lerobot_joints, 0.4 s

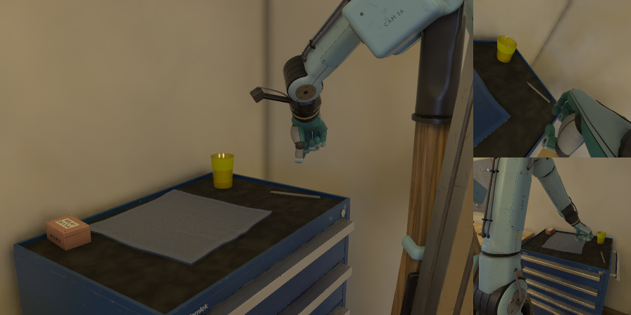R joints -45 18 -4 118 -54 40 106, 665 216 139, 0 0 -100, 92 -39 0, 11, tips 17 29 106, 17 66 108, 6 44 74, -10 40 66, -21 39 60. Torso joints 699. Camera -412 508 449, 96 -12 -26, -13 -99 -1
{"j1.pos": -44.7, "j2.pos": 18.3, "j3.pos": -3.7, "j4.pos": 117.6, "j5.pos": -54.1, "j6.pos": 40.3, "j7.pos": 106.1, "grip.pos": 12, "thumb_x.pos": 17.2, "thumb_y.pos": 28.5, "thumb_z.pos": 106.4, "index_x.pos": 17.4, "index_y.pos": 65.7, "index_z.pos": 107.7, "middle_x.pos": 6.1, "middle_y.pos": 43.8, "middle_z.pos": 74.5, "ring_x.pos": -9.9, "ring_y.pos": 40.2, "ring_z.pos": 66.1, "little_x.pos": -21.5, "little_y.pos": 39.1, "little_z.pos": 59.6, "t1.pos": 698.7}

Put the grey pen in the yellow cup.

{"j1.pos": -37.8, "j2.pos": 28.0, "j3.pos": -8.0, "j4.pos": 110.1, "j5.pos": -55.3, "j6.pos": 33.8, "j7.pos": 103.9, "grip.pos": 12, "thumb_x.pos": 17.5, "thumb_y.pos": 28.7, "thumb_z.pos": 106.3, "index_x.pos": 17.7, "index_y.pos": 65.9, "index_z.pos": 107.3, "middle_x.pos": 6.0, "middle_y.pos": 44.1, "middle_z.pos": 74.1, "ring_x.pos": -9.8, "ring_y.pos": 40.2, "ring_z.pos": 66.5, "little_x.pos": -21.0, "little_y.pos": 38.8, "little_z.pos": 60.2, "t1.pos": 698.7}
